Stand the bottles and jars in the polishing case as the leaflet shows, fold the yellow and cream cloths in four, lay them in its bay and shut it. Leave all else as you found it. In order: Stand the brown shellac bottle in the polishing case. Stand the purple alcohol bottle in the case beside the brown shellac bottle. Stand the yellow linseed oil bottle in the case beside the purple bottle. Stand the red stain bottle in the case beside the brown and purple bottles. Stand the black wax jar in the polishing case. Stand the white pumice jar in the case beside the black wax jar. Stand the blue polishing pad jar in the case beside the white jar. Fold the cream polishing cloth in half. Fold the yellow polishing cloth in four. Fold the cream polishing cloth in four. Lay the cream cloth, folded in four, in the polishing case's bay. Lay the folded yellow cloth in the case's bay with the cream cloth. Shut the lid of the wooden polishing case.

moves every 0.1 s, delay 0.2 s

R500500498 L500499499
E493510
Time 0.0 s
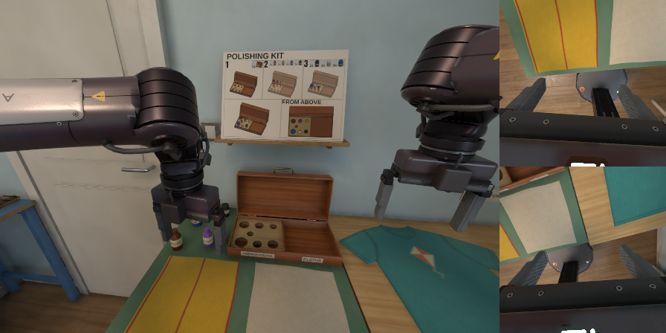C522 R579556319500600500596500471110e578495242 L473571320500600500596500471110e411504276 E517523

E476535
E456564
E443585
E443585
E457564
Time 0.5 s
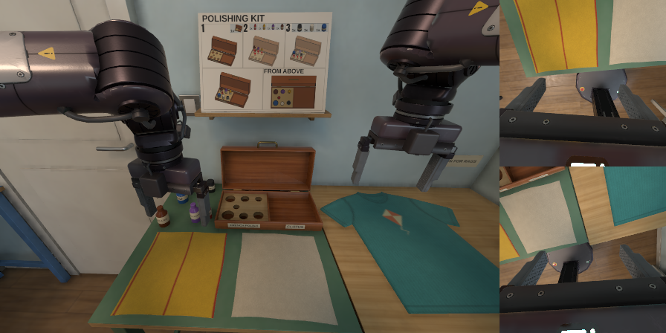C531 R567552328500600500598500482110e576491252 L462567317500600500598500482110e406499267 E511532

hold
hold
hold
hold
hold
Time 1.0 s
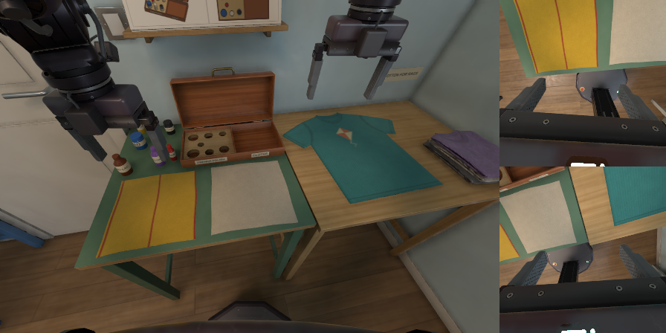C547 R548546342500600500600500500110e570485268 L446561312500600500600500500110e400493252 E500548

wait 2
R501497499 L501497499
R501491499e498493502 L501492499e501492502
R500484499e500484503 L501484498e500483502
R500477499e498479503 L501477498e501478502
R501473498e493478502 L500473498e503476501
R501474498e494479501 L500474499e503477501
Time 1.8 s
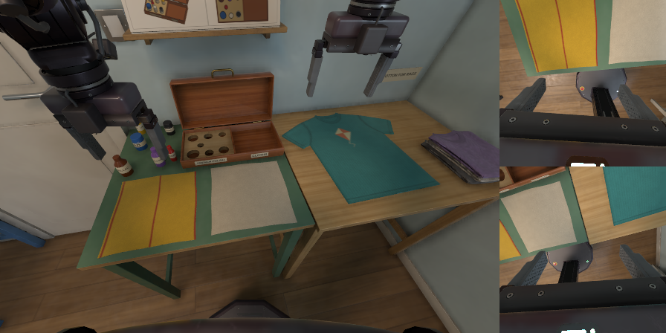C547 R548545342500600500600500500110e570484268 L446561312500600500600500500110e400493252 E500548

R500478499e496480502 L501477499e502479502
R500480499e497481502 L501479499e502479502
R501480499e498481503 L501480499e501480502
R501480499e500481503 L500480499e501480502
R501481498e501481503 L500481499e500480503
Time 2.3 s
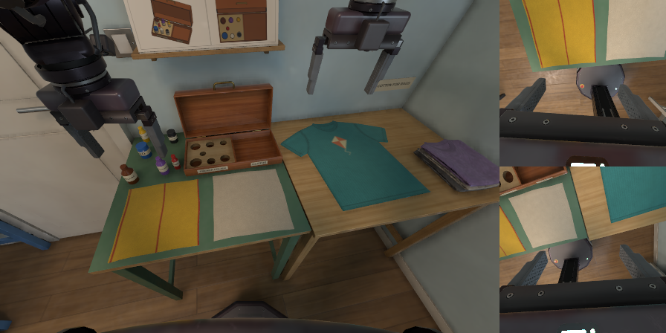C547 R548544342500600500600500500110e568484268 L446559311500600500600500500110e401493252 E500548

R501485498e505482503 L501485499e499481503
Re504490503 L501492498e500489503
R501498499
hold
hold
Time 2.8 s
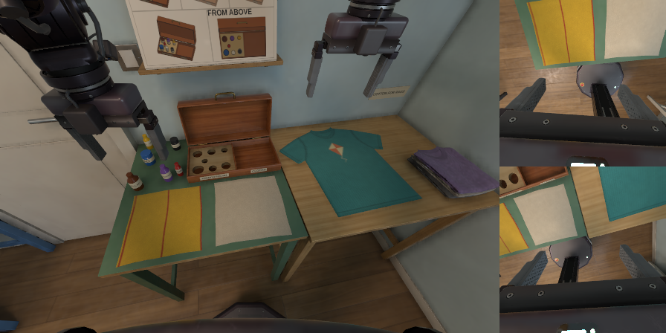C547 R548546342500600500600500500110e570485268 L446561312500600500600500500110e400493252 E500548

hold
hold
B504503505
L501499499 B514511515
B525522527
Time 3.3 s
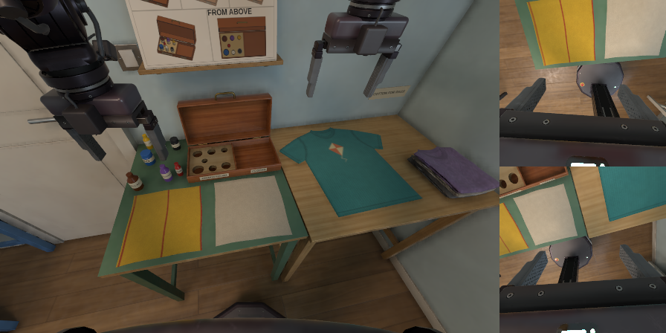C547 R548545342500600500600500500110e570484268 L446561311500600500600500500110e400493252 E500548

B534530537
B539533542
B538533541
B533529536
B523520526
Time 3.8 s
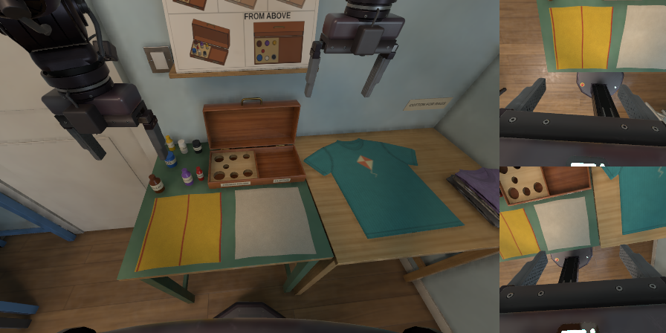C547 R547546343500600500600500500110e568485269 L446561312500600500600500500110e399493252 E500548

B512510514
R507499493
hold
hold
hold
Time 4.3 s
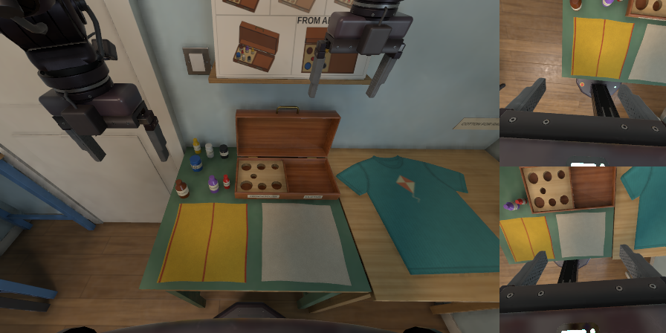C547 R549545341500600500600500500110e572484266 L447561310500600500600500500110e401493251 E500548

hold
hold
hold
hold
hold
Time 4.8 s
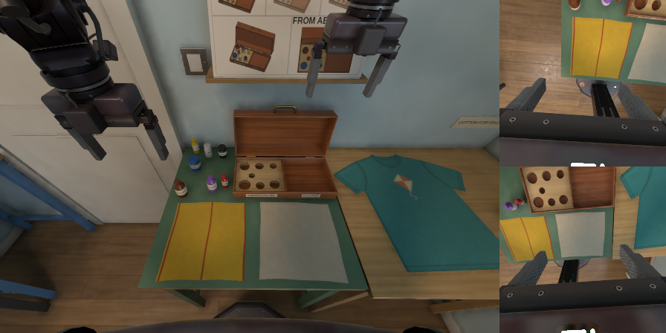C547 R548546342500600500600500500110e570484268 L446561312500600500600500500110e400493252 E500548

R502501498500499500460 L501500499500500500460
R502506497500497500460e505500499 L501504502501500500460
R503512495501494501460e513500495 L502508503502500500460
R505517491501489501500e522502494 L503509503503500500500
R508522488501486501469 L503510503504501500500
